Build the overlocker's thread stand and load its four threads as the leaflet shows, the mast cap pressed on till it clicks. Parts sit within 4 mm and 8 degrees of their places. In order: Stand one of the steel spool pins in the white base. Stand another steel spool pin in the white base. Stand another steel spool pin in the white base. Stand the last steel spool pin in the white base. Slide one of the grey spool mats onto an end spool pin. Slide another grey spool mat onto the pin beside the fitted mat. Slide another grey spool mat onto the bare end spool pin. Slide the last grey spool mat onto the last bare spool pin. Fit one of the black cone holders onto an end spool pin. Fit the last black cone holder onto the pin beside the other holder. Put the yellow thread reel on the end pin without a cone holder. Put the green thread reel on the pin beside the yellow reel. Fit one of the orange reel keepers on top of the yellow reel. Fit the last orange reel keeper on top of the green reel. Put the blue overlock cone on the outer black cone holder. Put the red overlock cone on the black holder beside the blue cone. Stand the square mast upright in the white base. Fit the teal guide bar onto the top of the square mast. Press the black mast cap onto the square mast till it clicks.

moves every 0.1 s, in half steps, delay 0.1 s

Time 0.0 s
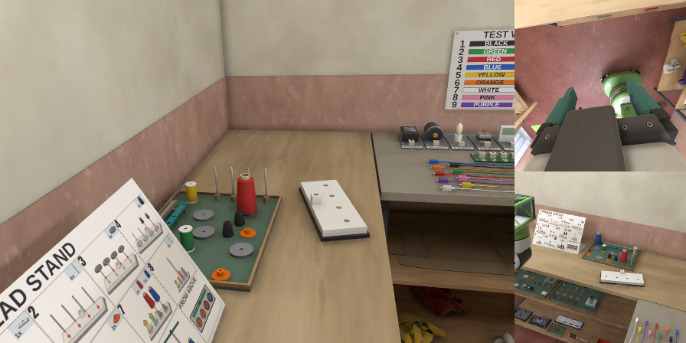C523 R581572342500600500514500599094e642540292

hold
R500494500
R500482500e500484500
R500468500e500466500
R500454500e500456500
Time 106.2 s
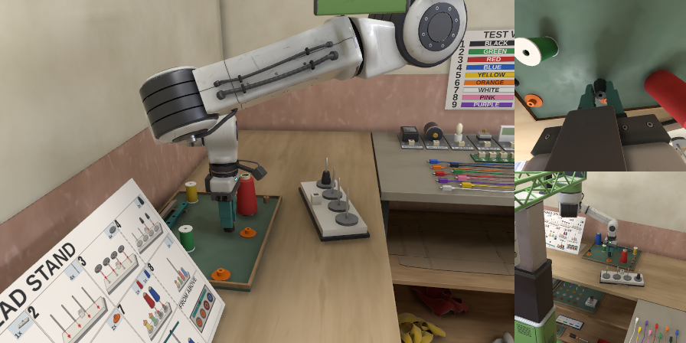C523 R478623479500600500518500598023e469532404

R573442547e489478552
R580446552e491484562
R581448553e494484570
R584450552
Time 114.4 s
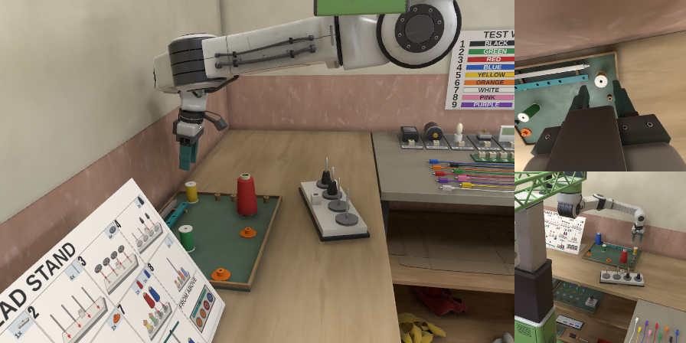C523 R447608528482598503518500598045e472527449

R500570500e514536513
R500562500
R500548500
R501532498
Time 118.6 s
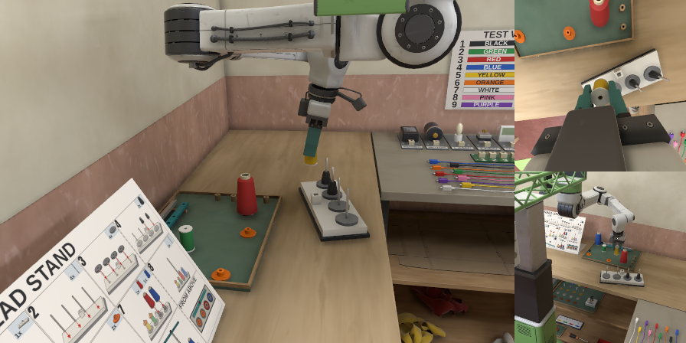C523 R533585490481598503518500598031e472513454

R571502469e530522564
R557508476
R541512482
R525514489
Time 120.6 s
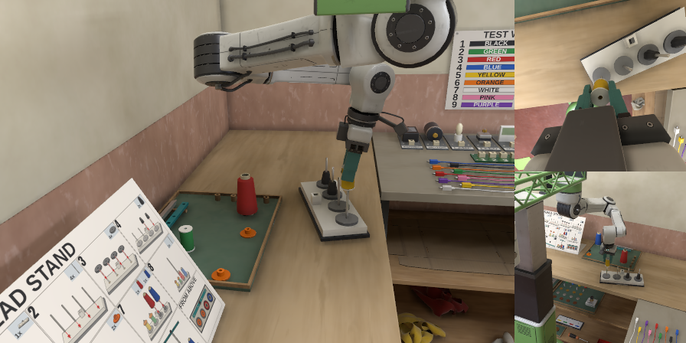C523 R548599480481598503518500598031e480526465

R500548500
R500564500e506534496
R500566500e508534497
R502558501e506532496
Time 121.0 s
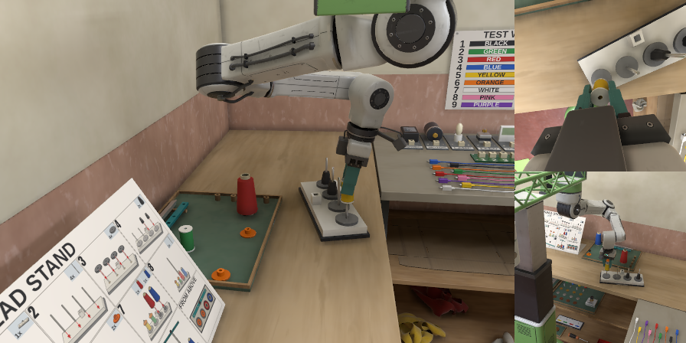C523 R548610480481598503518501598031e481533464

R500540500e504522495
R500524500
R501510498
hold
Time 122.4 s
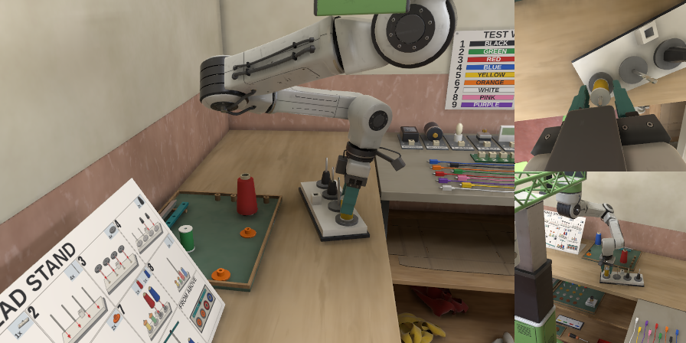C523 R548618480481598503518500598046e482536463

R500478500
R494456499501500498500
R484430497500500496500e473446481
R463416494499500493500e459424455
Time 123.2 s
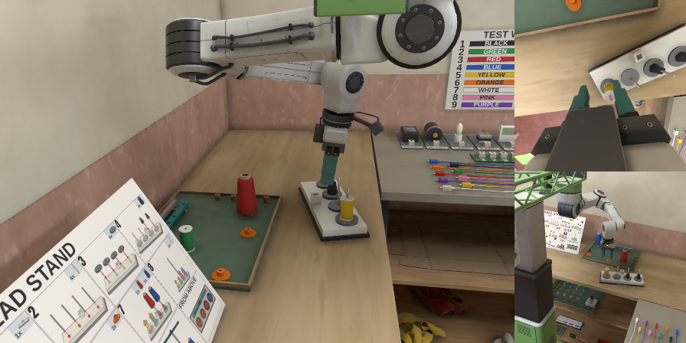C523 R531595477488599503518500598046e468513439

R386484481498500495500e482444357
R386494481498500495500e494454370
R386504481498500495500e502468384
R385502482500500496500e509474399
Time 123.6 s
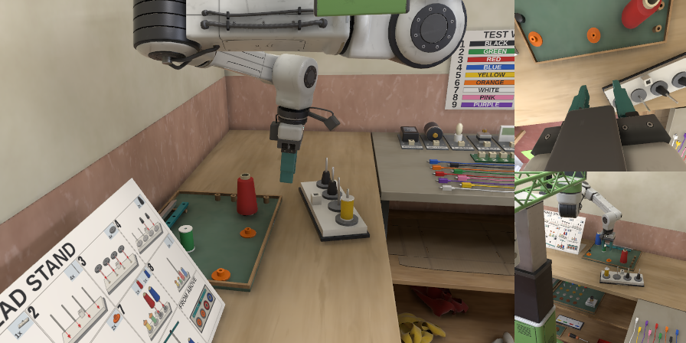C523 R510593474491600501518500598046e465505418

R386502481500500496500e512480411
R384504480500500496500e515488430
R386504481499500497500
R388506481499500497500
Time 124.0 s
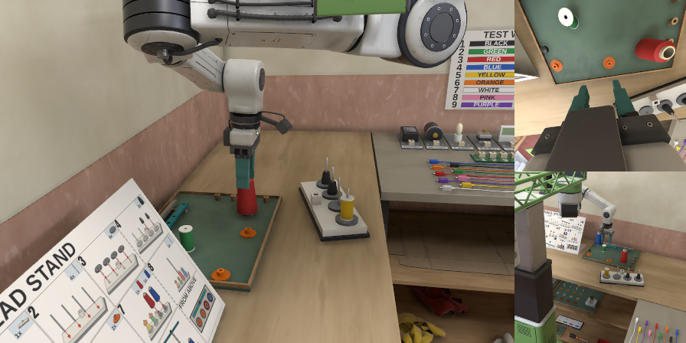C523 R483594469495600501518500598046e468501396

R389508482499500497500
R397512484500500496500e505514480
R412514486
R429516487499500497500
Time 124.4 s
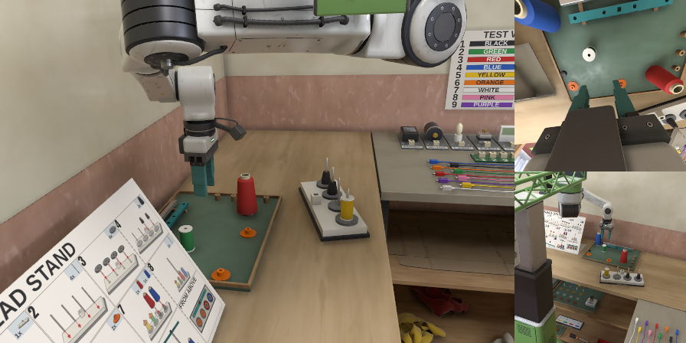C523 R461596466498600500518500598046e469504391

R448520489499500497500
R466520493499500497500
R482518496
R494512499
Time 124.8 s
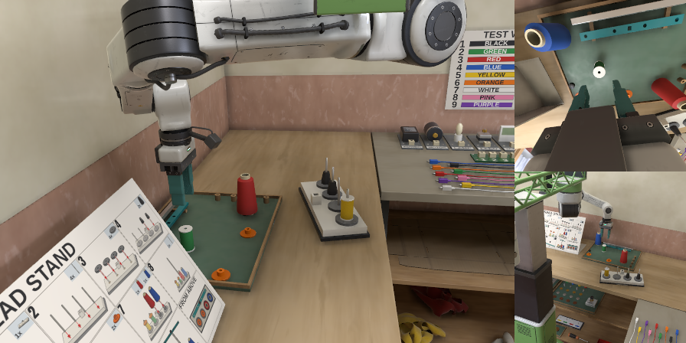C523 R453600464500600500518500598046e469507390

hold
hold
hold
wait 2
R500508500
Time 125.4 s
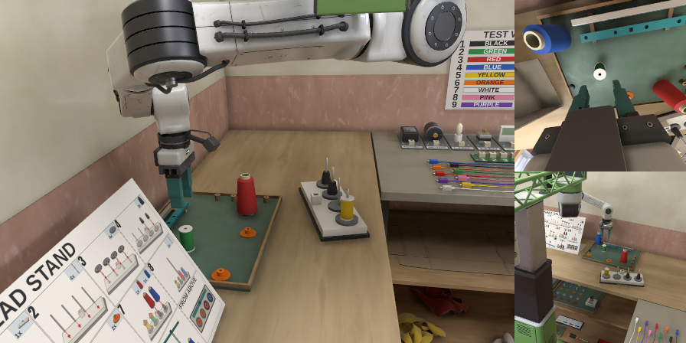C523 R453601464500600500518500598046e469509391

R500522500
R500544500e498526510
R500560500e498532510
R500570500e499542513
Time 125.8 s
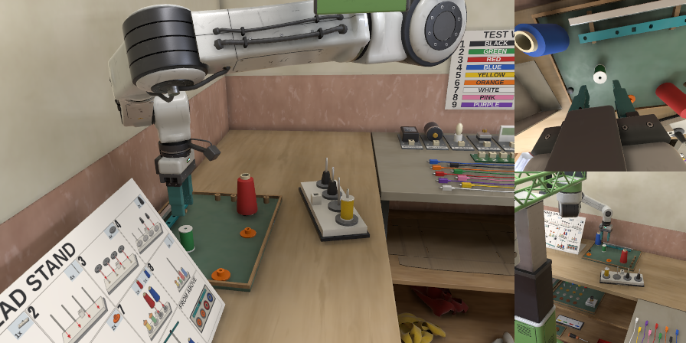C523 R453610464500600500518500598046e469513392

R502570501e500548515
R502560501e501540512
R500550500e501534512
R501532498
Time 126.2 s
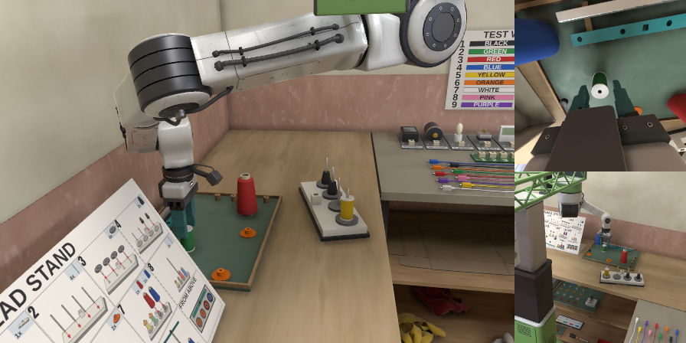C523 R453623464500600500518500598046e469522395

R501518498
R500508500
hold
hold
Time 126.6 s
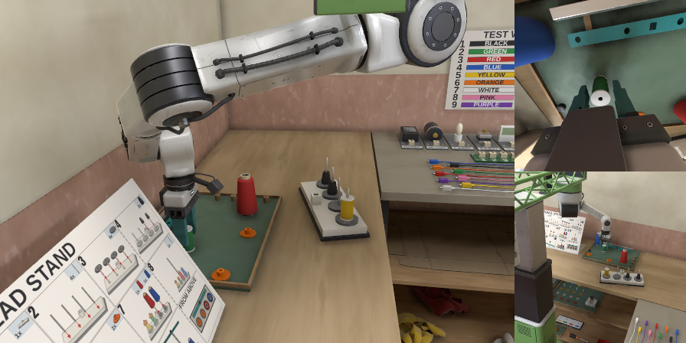C523 R453625464500600500518500598046e469524395

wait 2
R500498500500500500460
R500500500500500500460
R502500501500500500460
hold
R500498500500500500462
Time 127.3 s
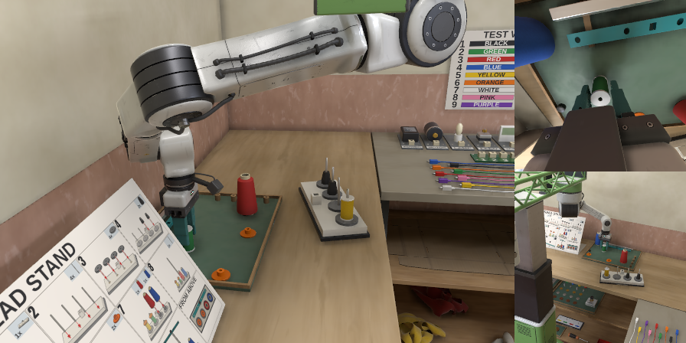C523 R453625464500600500518500598031e469524395

hold
R500496500
R502488501
R507476503
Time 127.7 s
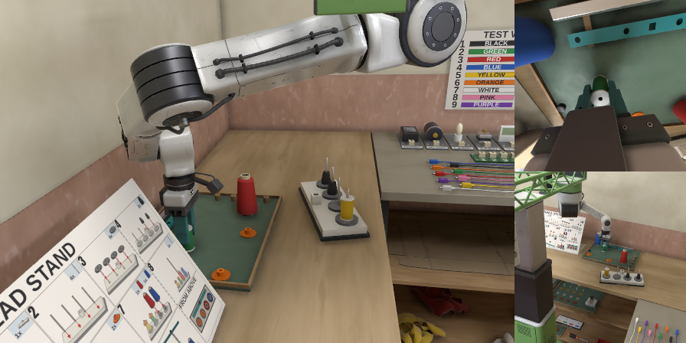C523 R453624464500600500518500598031e469523395

R529462513
R553452524e493466510
R573448533e491460520
R585452539e491466524
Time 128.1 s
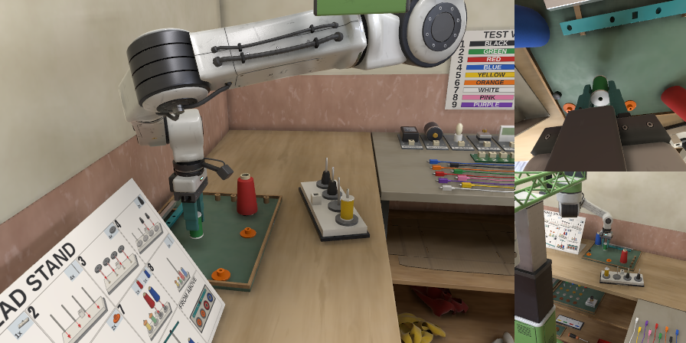C523 R462615469499600500518500598031e468517397

R593456543e491476533
R592458544e491478544
R592462544e491484549
R595464543e491486553
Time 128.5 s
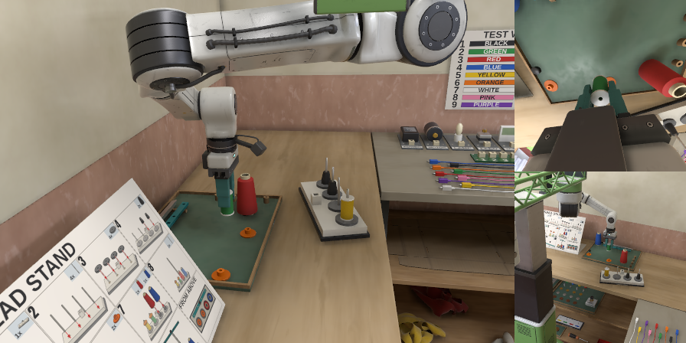C523 R482606478500600500518500598031e466512405

R595464543e492488560
R595462543e494486570
R596464544e498494576
R595464543e502494582
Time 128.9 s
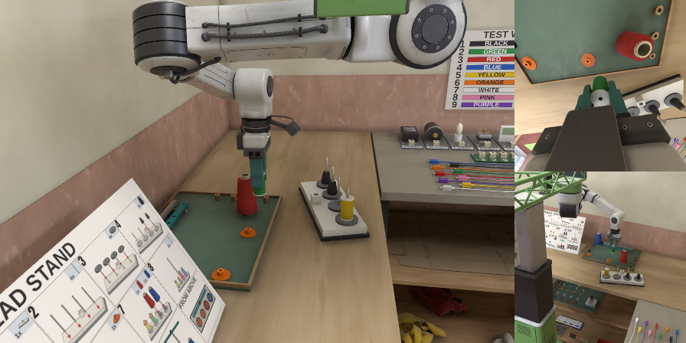C523 R501599487500600500518500598031e465510419

R595466542e506496588
R595466542e511496591
R596464540
R597464538
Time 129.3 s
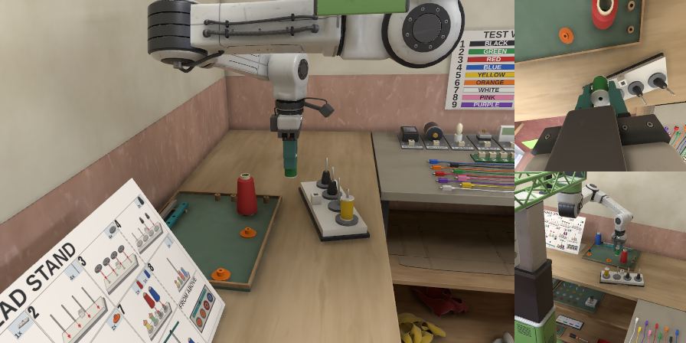C523 R521592495500600500518501598031e467509438

R595466533
R589470527e532486589
R580476521
R569486516
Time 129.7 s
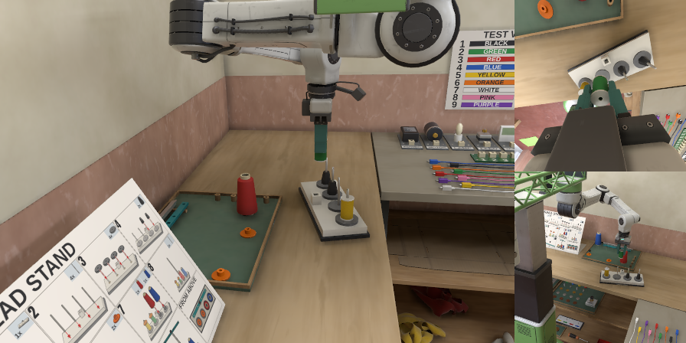C523 R538586501500600500518501598031e472508453

R552502511
R538514509
R520518505
R508514502
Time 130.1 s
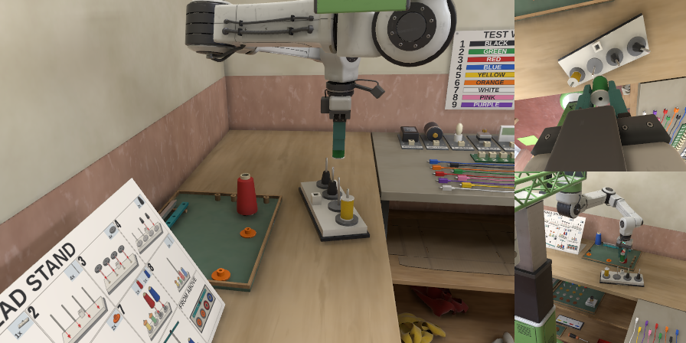C523 R548587503500600499518501598031e477509464

R502508501
hold
hold
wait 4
R497506488
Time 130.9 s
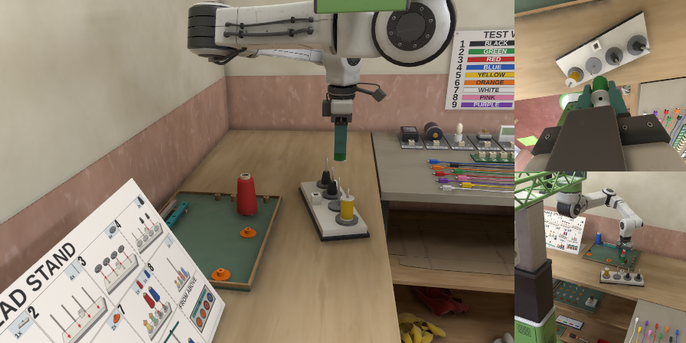C523 R548589503500600500518500598031e478511465

R495514478e492500488
R493528472
R494540475
R497538483
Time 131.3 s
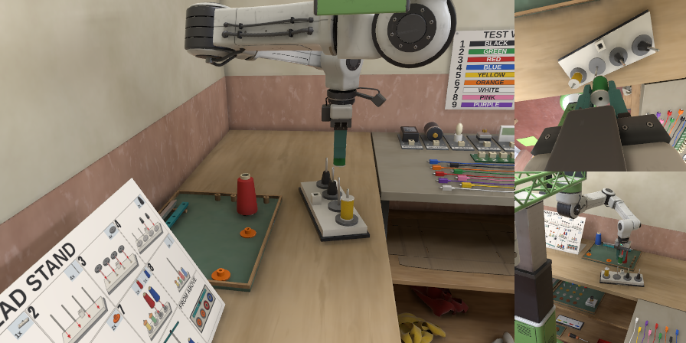C523 R547593499500600500518500598031e476513462

R499530493
R501526498
R502530501
R502546501e507524508
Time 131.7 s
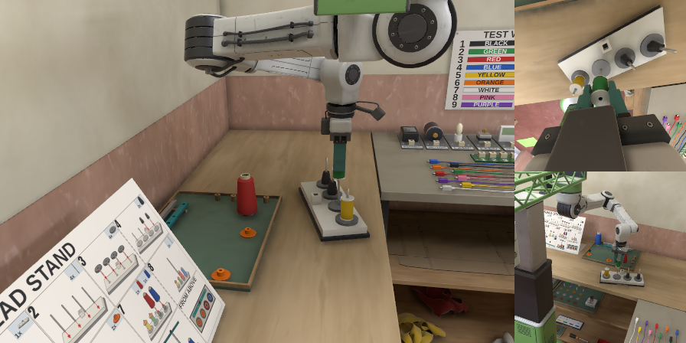C523 R547600498500600500518500598031e477518462

R504564502
R504568502
R504560502
R502544501
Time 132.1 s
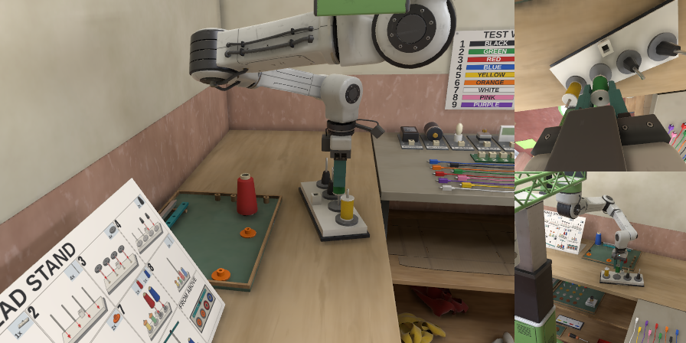C523 R548611498500600499518501598031e478524463

R503528499e505512504
R501512498
R500502500
hold
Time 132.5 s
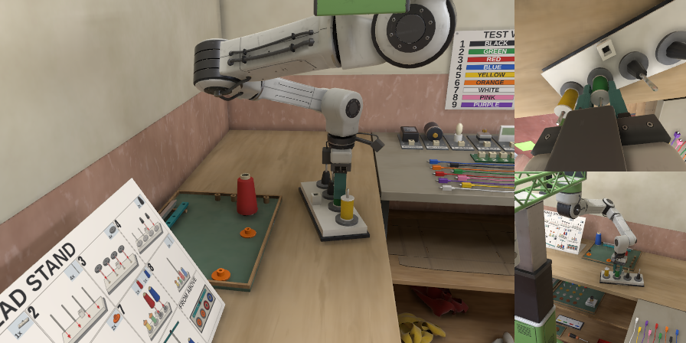C523 R548618498500600500518500598031e479528464

hold
R500500500500500500515
hold
hold
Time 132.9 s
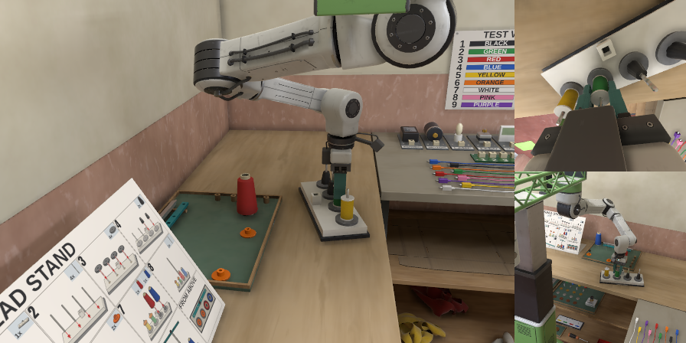C523 R548618498500600500518500598031e479528464

hold
hold
hold
R500492500
R500478500
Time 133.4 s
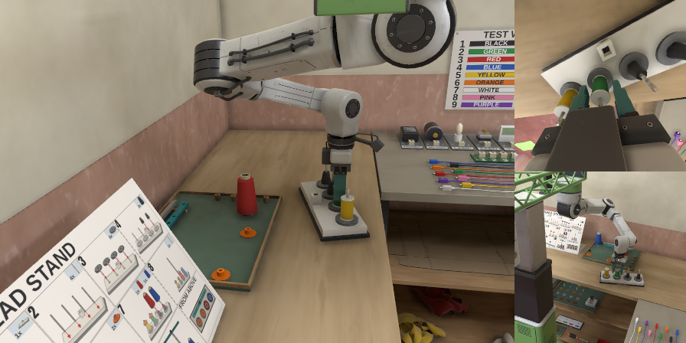C523 R548618498500600500518500598046e479528464

R496454498
R486428496e481450485
R460424491e469436462
R428440484e461440431
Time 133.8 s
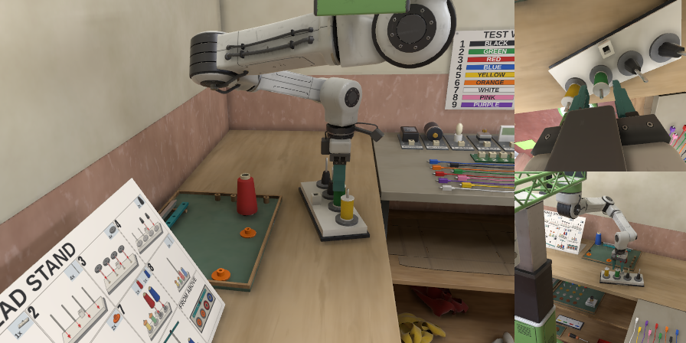C523 R546607497500600500518500598046e476519460

R402464475e455448402
R392478468
R390486463
R390488463
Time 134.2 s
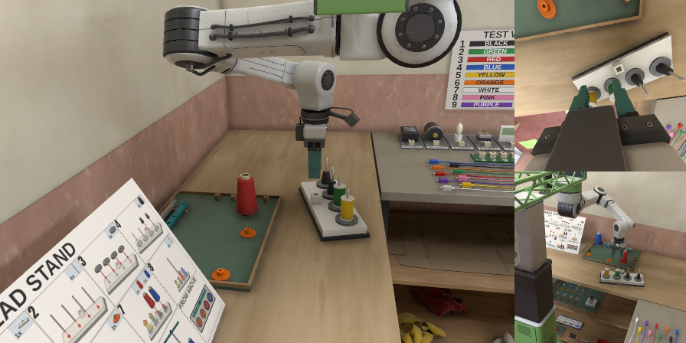C523 R528600493500600500518500598046e469512444

R392488462e485464394
R394490462e492466402
R402494464e498474413
R414500467e501488426
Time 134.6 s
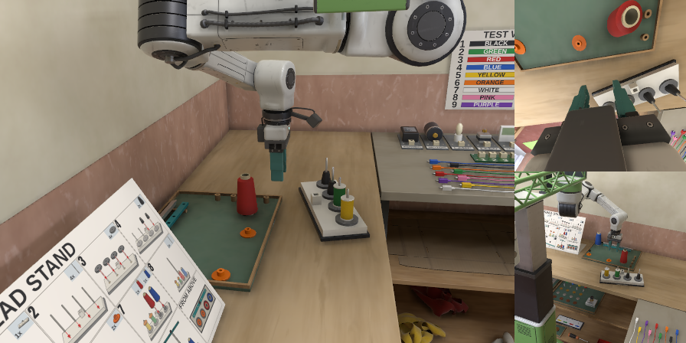C523 R506597485500600500518500598046e465505421

R430506475e503498446
R447516480e502506466
R465520486e501506478
R483516494
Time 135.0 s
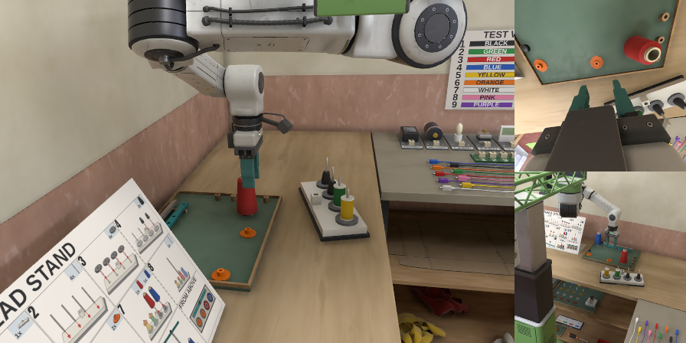C523 R490599479500600500518500598046e466504408

R495512497
R500506500
hold
hold
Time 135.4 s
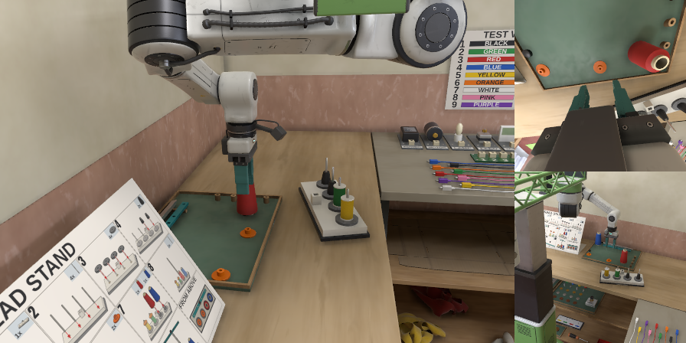C523 R488601478500600500518500598046e466505408

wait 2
R500510500500500500484
R500526500
R500554500
R500576500e500552515
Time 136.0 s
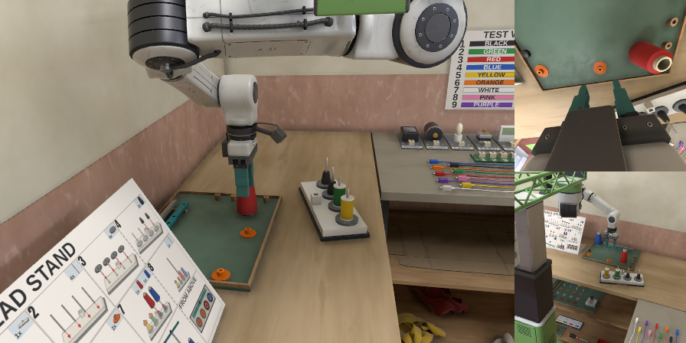C523 R488605478500600500518500598040e466510409

R503588499e501560516
R502588501e502556514
R500576500
R500560500
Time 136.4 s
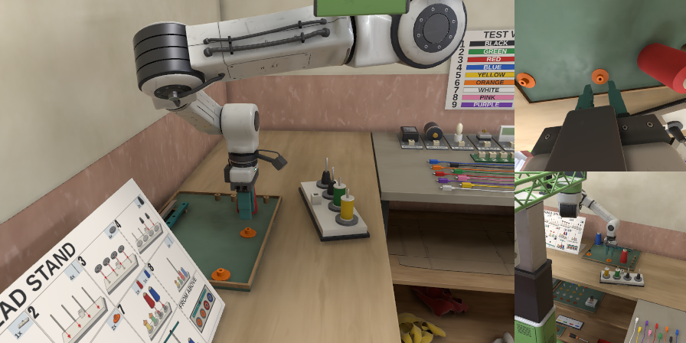C523 R488623478500600500518500598030e466522412

R500540500
R500524500
R500510500
hold
